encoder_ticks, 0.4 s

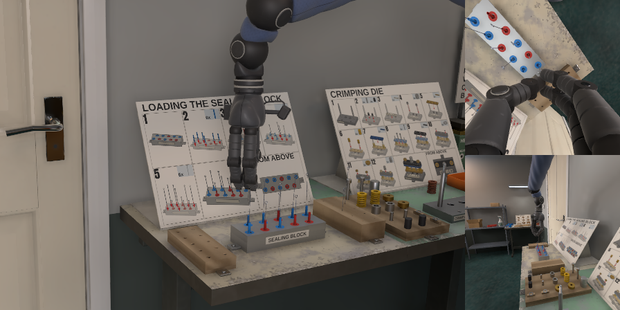R joints 119 16 -117 94 -65 31 65, 777 28 153, -7 8 -99, -23 97 10, 0, tips 0 -6 176, 15 5 178, -15 6 177. Torso joints 568. Base. Camera 167 1181 559, 47 -84 -26, -87 -50 3
3398,2226,716,3122,1309,2396,2792,0,0,-6,176,15,5,178,-15,6,177,568,0,0,2048

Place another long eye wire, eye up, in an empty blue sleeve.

3389,2228,715,3124,1314,2388,2794,0,0,-2,173,15,1,175,-15,3,176,568,0,0,2048
